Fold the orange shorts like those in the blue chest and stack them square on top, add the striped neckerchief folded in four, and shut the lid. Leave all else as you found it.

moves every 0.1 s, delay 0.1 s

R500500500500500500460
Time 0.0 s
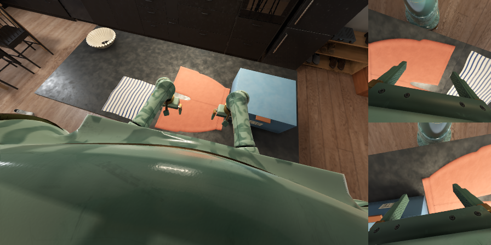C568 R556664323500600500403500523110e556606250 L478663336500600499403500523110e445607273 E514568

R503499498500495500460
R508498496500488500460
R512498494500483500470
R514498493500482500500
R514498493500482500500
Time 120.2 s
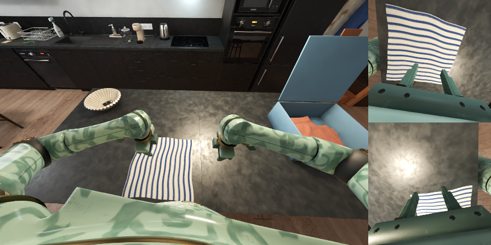C549 R539627316501599514494514401056e607572278 L462628321501599514506486599056e396579289 E510550

B498536497
B498534497
B498531497
B498529497
B498527498
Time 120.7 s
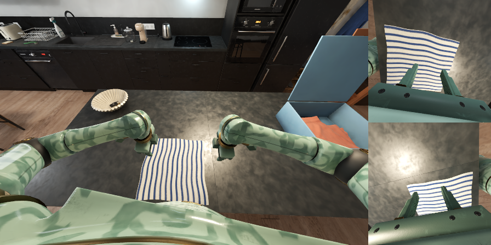C549 R539627316501599514494514401056e606572278 L462628321501599514506486599056e395579289 E510550

B498524498
B499522498
B499520498
B499517499
B499514499
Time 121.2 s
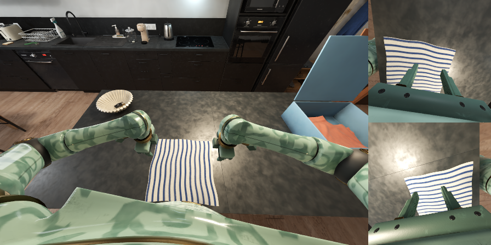C549 R539627316501599514494514401056e605572278 L462628321501599514506486599056e394579289 E510550

B499512499
B499510499
B499507499
B500504499
hold
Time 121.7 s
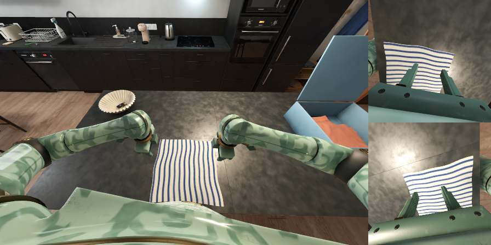C549 R540627316501599514494514401056e605572278 L462628321501599514506486599056e394579290 E510550

hold
hold
hold
hold
R501520499498500500500 L500520498498500500500
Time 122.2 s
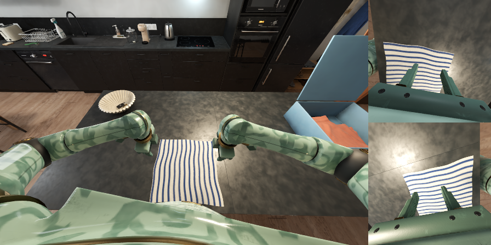C549 R539627316501599514494514401056e605572278 L462628321501599514506486599056e394579290 E510550

R502540499496499500500 L501541497496499500500
R502550498495498500500 L502551495495499500500
R502549499496498501500 L502550495495499500500
R502550499496499501500 L501550495496499500500
R502550498496499500500 L501550495496499500500
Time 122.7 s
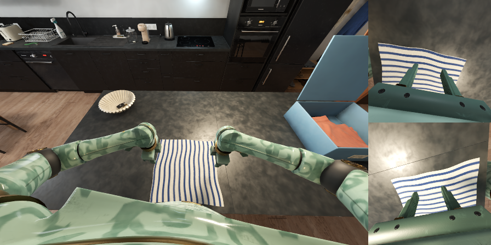C549 R540648316500600507495507400056e601580275 L463649320500600506504494600056e397586285 E510550

R501550498496499500500 L501550495496499500500
R502548499496499500500 L501548496496499500500
R501539499 L500538497
R500527499 L500527498499500500500
R500517499 L500518499
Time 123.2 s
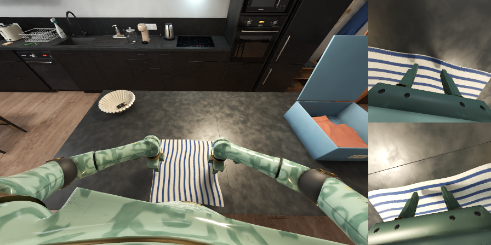C549 R541672316500600500497500400056e592589272 L463673318500600500503500600056e405594281 E510550

R501512499 L500512500
R500506500
L500504499
hold
hold
R500502500500500500490 L500504499500500500490
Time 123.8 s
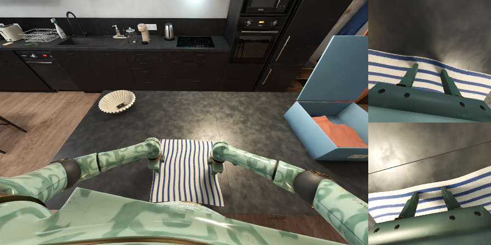C549 R541675316501600500497500400056e590591272 L463676318500600500503500600056e407596281 E510550

R500502500500500500490 L500504499500500500490
R500502500500500500490 L500504499500500500490
R500502500500500501490
R500502500500500501490 L500504500500500500490
R500502500500500500490 L499504500500500500490
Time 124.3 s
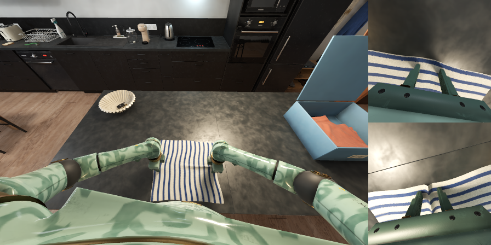C549 R541675316500600500497500400036e590591272 L463676318500600500503500600046e407596281 E510550

R500503500500500500490 L499504500500500500490
R500503500500500500490 L499504499500500500490
R500502500500500500490 L499504499500500500490
R500502500499500500492 L499504499500500500490
R501503500499500500492 L499504500500500500490
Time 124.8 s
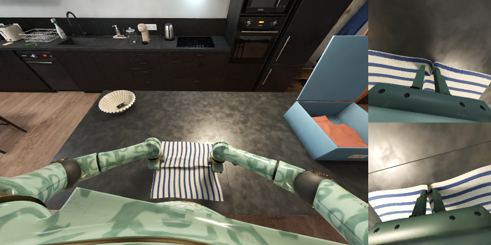C549 R541675316500600501497501400016e590591272 L463676318500600500503500600023e407596281 E510550

R501503500500500500492 L499504500500500500491
L499504500500500500493
R500503500500500500495
hold
hold
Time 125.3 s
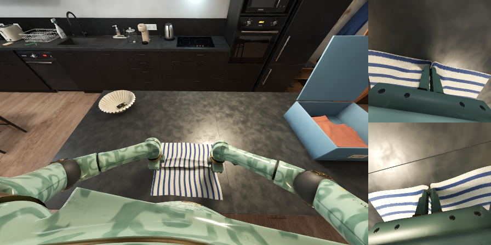C549 R541675316500600501497501400002e590591272 L463676318500600501503499600004e406596281 E510550

hold
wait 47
R501494499 L499495500
R500486499 L499486500
R500479500 L500479501500499500495
R500478500 L500478500
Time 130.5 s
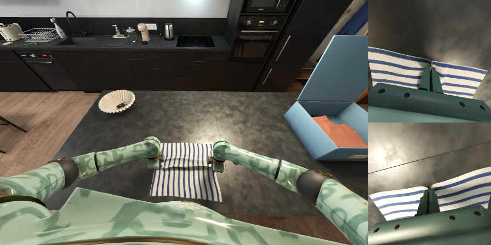C549 R541671316500600501497501400002e592590271 L463672318500600500503500600003e405595281 E510550

R500476501501500500500 L500476501501500500500
R500475504503500500500 L500475503503500500500
R501475505505500500500 L500475505504500500500
R500475505505500500500 L500475505505500500500
R500474505505500499500 L500474504505500500500
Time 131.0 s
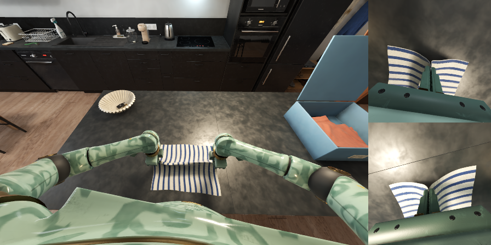C549 R541659317500600506497506400002e597586272 L463659320500600505503495600002e401591283 E510550

R499474505505500499500 L500475505505500499500
R500476509507500500500 L500477510507500499500
R501478514509500500500 L501478515510500500500
R501479517511500500500 L501478517511500500500
R501479518512500500500 L501478517512500500500
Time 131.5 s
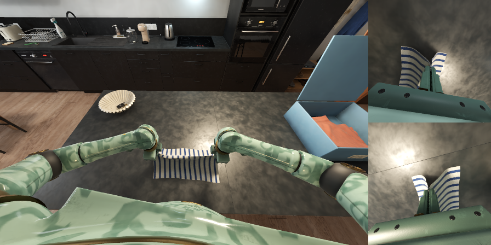C549 R541646322500598519497519402002e601582273 L463647325501598519503481598002e398587284 E510550

R500479517512500500500 L501479517512500500500
R500478517511500499500 L501479517512500500500
R500478517511500499500 L501479517511500499500
R501480516511500500500 L501480516510500499500
R501488510507500500500 L500488510507500500500
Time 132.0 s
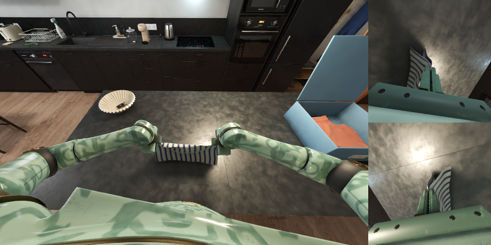C549 R541635332501592538498538408002e603579274 L464636334501592538502462592002e396585285 E510550

L500495503
hold
hold
hold
hold
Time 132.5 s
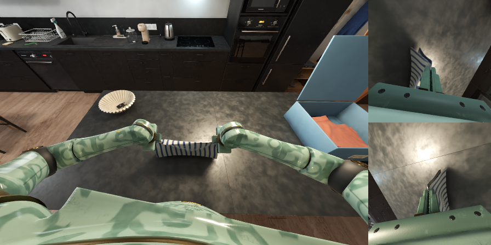C549 R542633333501591542498542409002e604578274 L464633336501591542503458591002e396585286 E510550

hold
hold
hold
hold
hold
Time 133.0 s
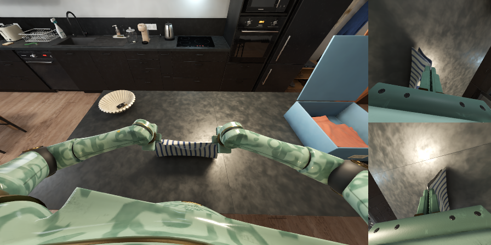C549 R542633333501591542498542409002e604578274 L464634336501591542503458591002e396585286 E510550

hold
hold
hold
hold
hold
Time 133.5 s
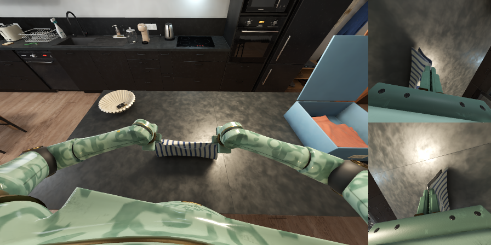C549 R542633333501591542498542409002e604578274 L464634336501591542503458591002e396585286 E510550

hold
hold
hold
R500500506501500500500 L500501506501500500500
R500501512502500500500 L500501512502500500500
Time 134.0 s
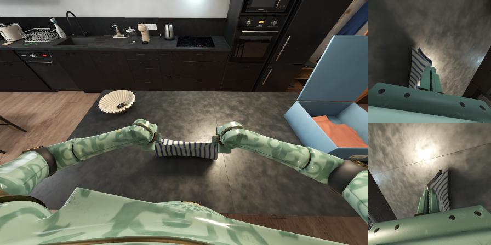C549 R542633333501591542498542409002e604578274 L464634336501591542503458591002e396585286 E510550

R500502515503500500500 L501501515503500500500
R500502515503500500500 L501501515503500500500
R501501514503500500500 L501501514503500499500
R501501512503500500500 L500502512
R500504503 L500505503502500500500
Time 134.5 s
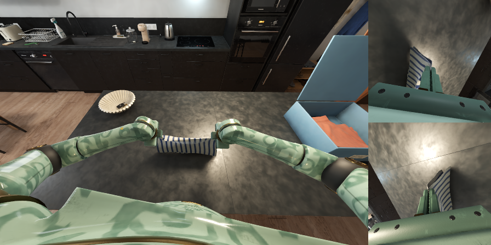C549 R542634341501589546497546411002e602579276 L464635343501589546502454589002e398585287 E510550

R499507492502500500500 L500507492502500500500
R500508485 L499508485
R500508484 L499508484502500500500
R500508485501500500500 L500508484
R499507485 L500507485
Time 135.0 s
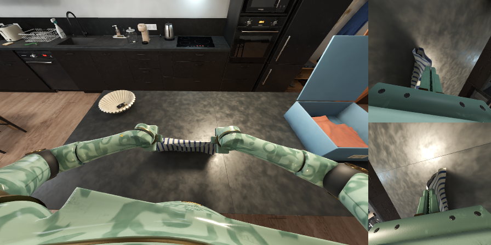C549 R542638336501587549498549413002e603582272 L464639338501587549502451587002e396587284 E510550

R499506485 L499507486
R499506485 L499506486501500500500
R500507486501500500500 L499506485
R499507486 L500506485501500500500
R499508486501500500500 L500508486
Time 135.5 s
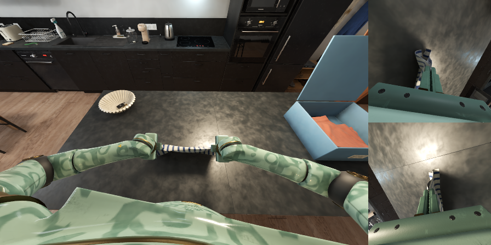C549 R542641329501587550498550413002e604584269 L463642331501587550502450587002e395588280 E510550

R499509486501500500500 L499510487501500500500
R500511486 L499511487
R500511486502500500500 L499511486502500500500
R500510486 L500510486
R499510487 L500510487
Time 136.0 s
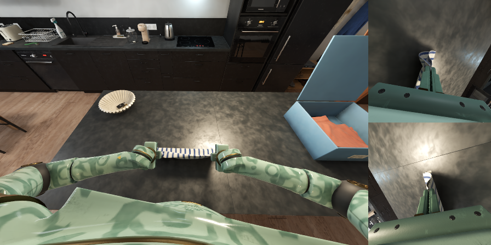C549 R541647322501586552497552414002e605587264 L463648324501586552502448586002e394590276 E510550

R499511487501500500500 L500510487501500500500
R500511487 L499511487502500500500
R500510486502500500500 L499511486
R499510487e500503494 L500510487501500500500
R499511487 L500510487501500500500
